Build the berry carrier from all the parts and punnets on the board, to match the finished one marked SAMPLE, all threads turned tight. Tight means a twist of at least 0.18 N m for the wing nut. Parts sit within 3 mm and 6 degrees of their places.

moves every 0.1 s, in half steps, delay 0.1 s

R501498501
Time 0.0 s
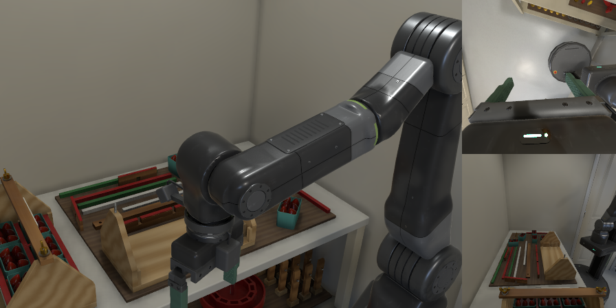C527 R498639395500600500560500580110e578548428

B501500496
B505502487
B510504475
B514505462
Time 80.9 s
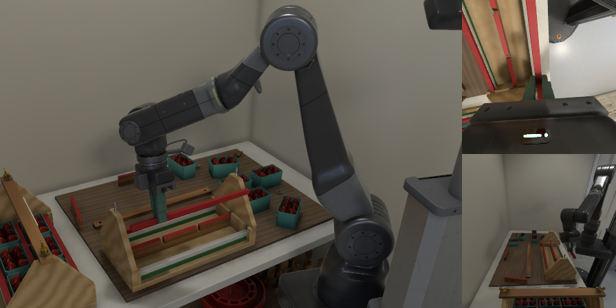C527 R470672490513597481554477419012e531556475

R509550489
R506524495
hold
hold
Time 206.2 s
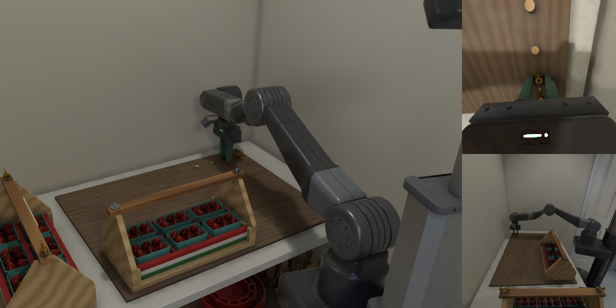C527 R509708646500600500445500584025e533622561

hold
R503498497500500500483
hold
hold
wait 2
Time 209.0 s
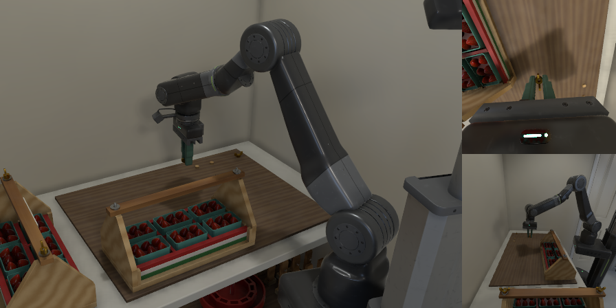C527 R478675574500600500455500589014e527569513

R462470408499504501500
R462468408500504500500
R462470405500504500500
R462470405499504501500
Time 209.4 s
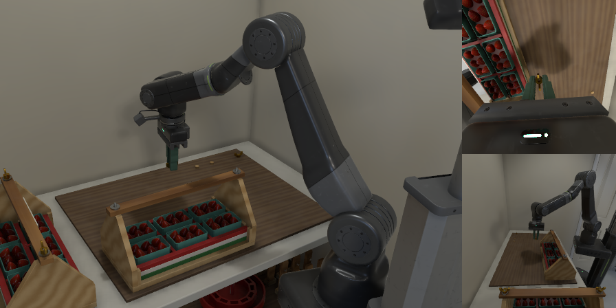C527 R469669554500600501458499591014e527563500

R462472408499504501500
R462472408500504500500
R461472406500504500500
R461472406499504501500
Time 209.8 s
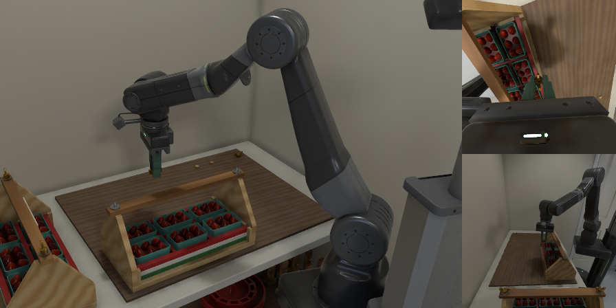C527 R460663533500600501461499592014e527560489

R464474406497504500500
R462476408497504500500
R461478406500506500500
R461482406
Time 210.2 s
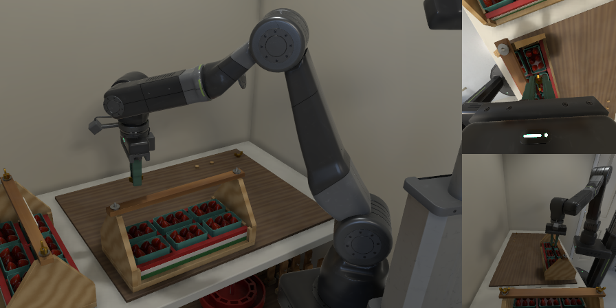C527 R451658512500600500465500593014e527558480

R465488410499504501500
R473500435
R484512461
R492512483
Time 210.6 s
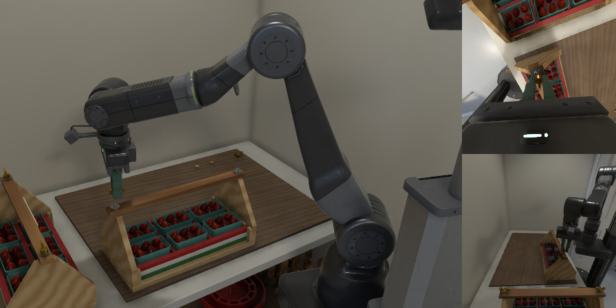C527 R443657495500600500467500594014e525559472

hold
hold
R504498502
hold
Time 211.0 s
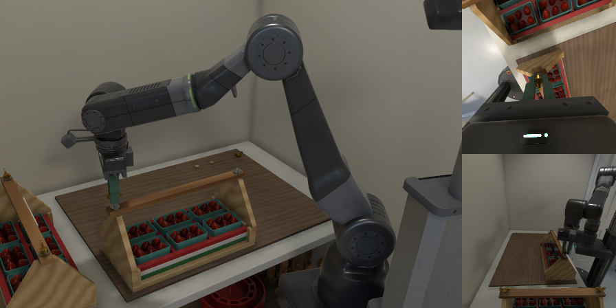C527 R443658494500600500467500594014e524559472

hold
hold
R504500502
hold
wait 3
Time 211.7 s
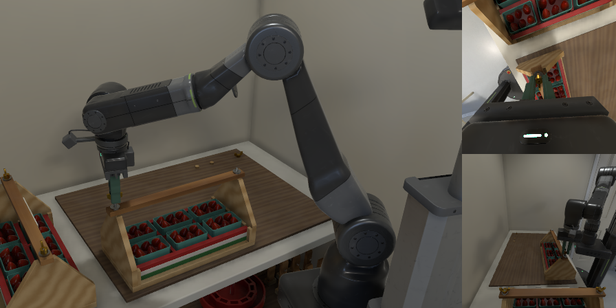C527 R443658494500600500467500594014e524559472

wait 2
R503502500500504500500
R503506500500506500500
R501510499
R501510499
hold
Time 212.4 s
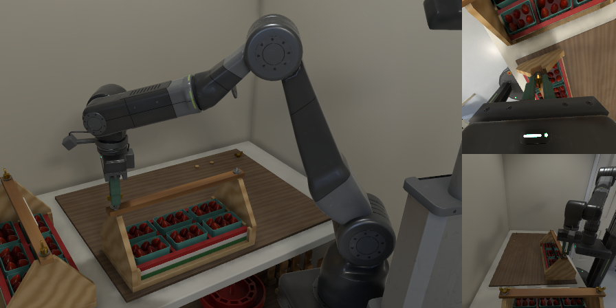C527 R443659494500600500469500595014e523560472

R501500501
hold
hold
R503502500
R503504500500508500500
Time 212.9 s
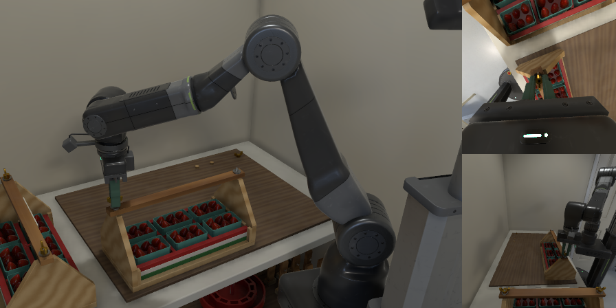C527 R443660494500600500469500595014e523560472

R503502500500546500500
R503500500500586500500
R503500500500604500500
R503500500500598500522
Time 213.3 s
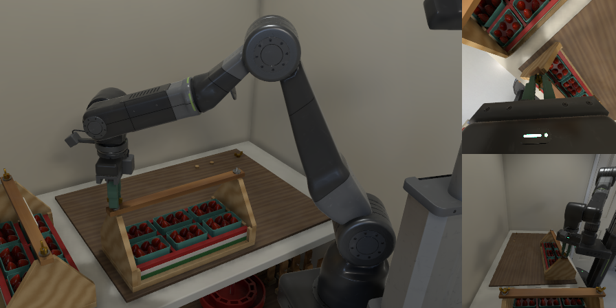C527 R443661494500600500514500599014e523560472

R501500501500560500500
R501500501500522500500
hold
R503498500
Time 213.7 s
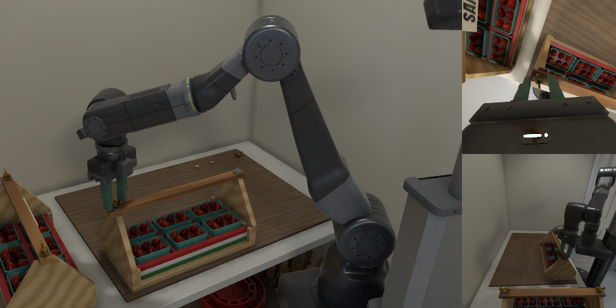C527 R443661494500600500550500587036e523560472

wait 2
R505490506
R505482514500496500500
R487486525500484500500
R472496531500472500500
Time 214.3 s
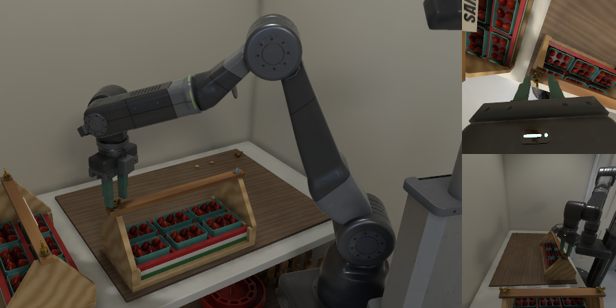C527 R444659496500600500548500588036e524559472

R483500535500466500500
R507500534500464500500
R530498524500464500500
R542498508500466500500
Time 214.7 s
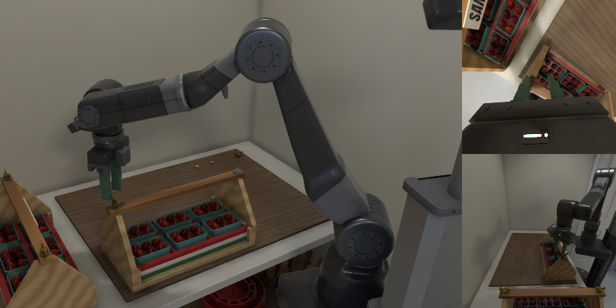C527 R440659503500600500526500597036e520562475

R542498489501466501500
R534498475501464499500
R509498465501464499500
R483500464500466500500
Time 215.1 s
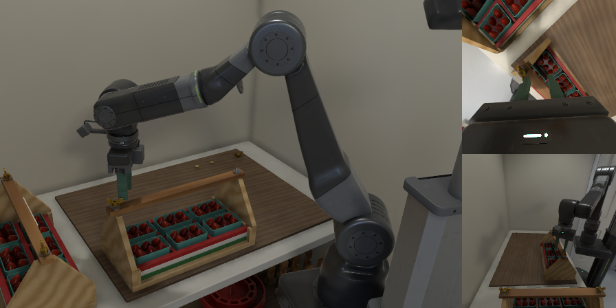C527 R448659501500600500499500600035e526558474

R462500470500464500500
R447500480500464500500
R446500497499466501500
R461500516500466500500
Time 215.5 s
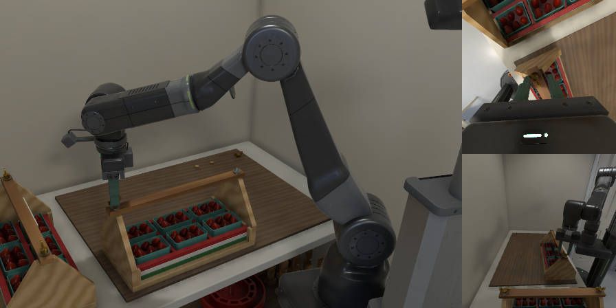C527 R441659495500600501472499596036e521561472

R484498530500466500500
R504498537499466501500
R525498534499464501500
R539498522501464501500
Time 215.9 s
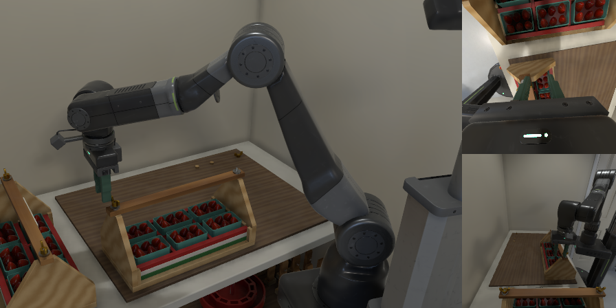C527 R436659500500600500448500585036e517564475

R538498500501466501500
R531500480500466500500
R513500461501464499500
R495498450501464499500
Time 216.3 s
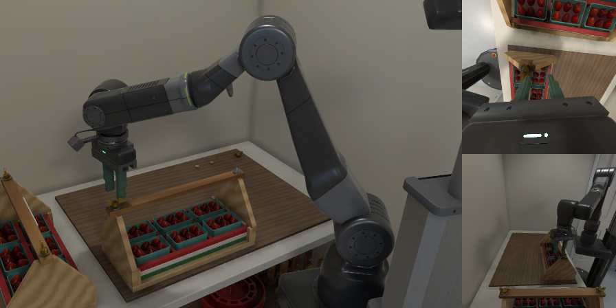C527 R442659501499600500427499568035e522560475

R476498449500466500500
R462498458499466499500
R461500484499464499500
R466500507499464501500
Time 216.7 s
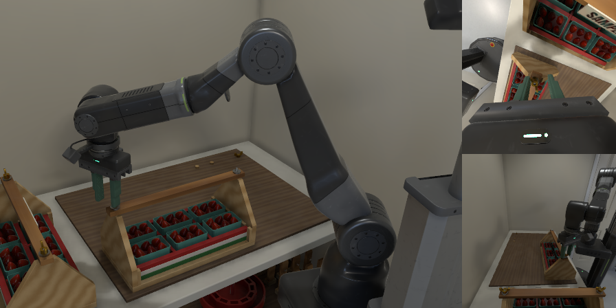C527 R438659492500600501411500546036e520562471

R480500529500466503500
R497498541500466503500
R515498540500466500500
R528498531500466500500
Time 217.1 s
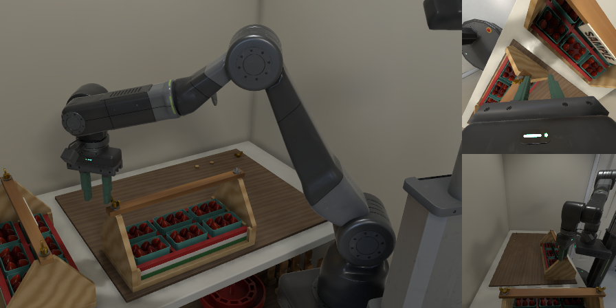C527 R433659496500600500402500520036e516565473

R537500505500464500500
R536498481501464501500
R529498458500466500500
R517498444500466500500
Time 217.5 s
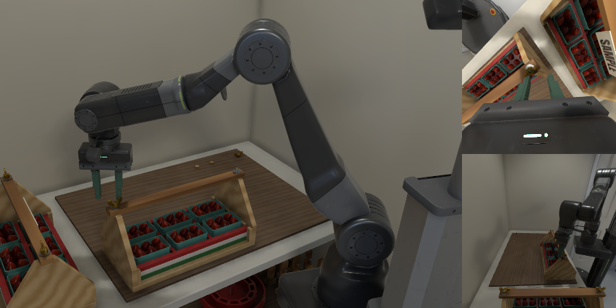C527 R439659498500600500400500493035e520562473

R500500443500464500500
R484500455500464500500
R471500483499466499500
R464498505499466499500
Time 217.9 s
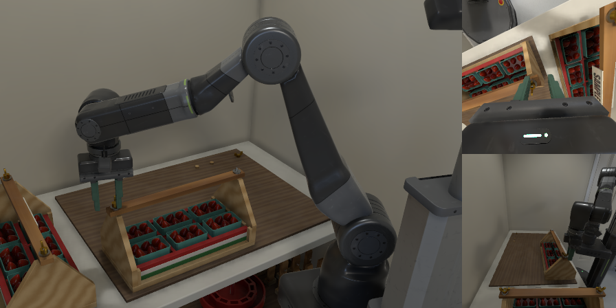C527 R440659487500600501406500466036e522561469

R470498527499466501500
R484500539499466501500
R505500538500464500500
R524498527501464501500
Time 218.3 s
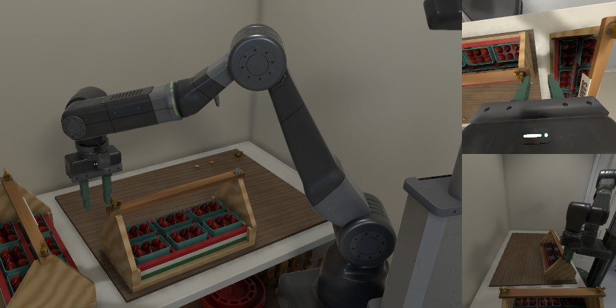C527 R434659491500600500418500442036e516564471

R539498505501466501500
R547500490500468500500
R537506493500480500500
R522514504
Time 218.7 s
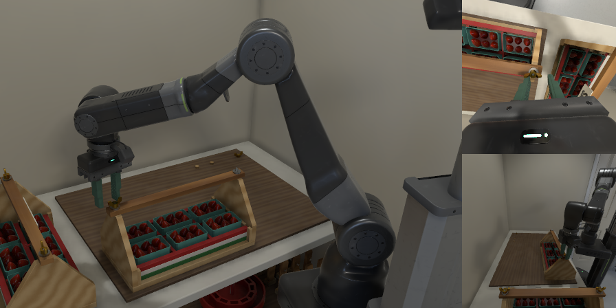C527 R440660493500600500436500423036e521561471

R508510506
R503502503
hold
hold
R503498500500500500472
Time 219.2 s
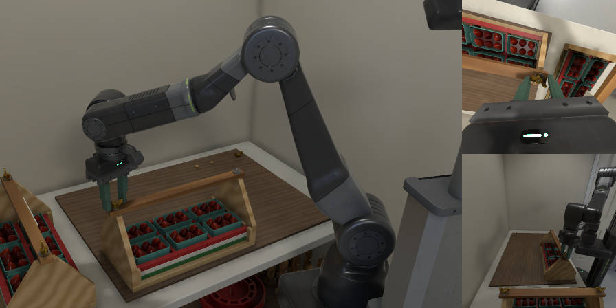C527 R443662494500600500438500421036e522560472

hold
hold
hold
hold
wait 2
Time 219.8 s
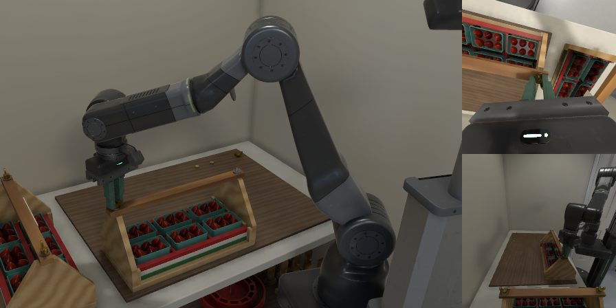C527 R443662494500600500439500421013e522560472

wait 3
R501500501500542500500
R501500501500586500500
R501500501500600500500
R501500501500600500500
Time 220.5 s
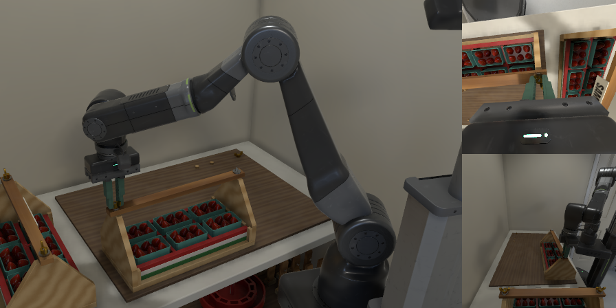C527 R443662494500600500412500453013e522560472

R501500501500600500500
R500500500500600500500
R500500500500600500500
R500500500500602500500
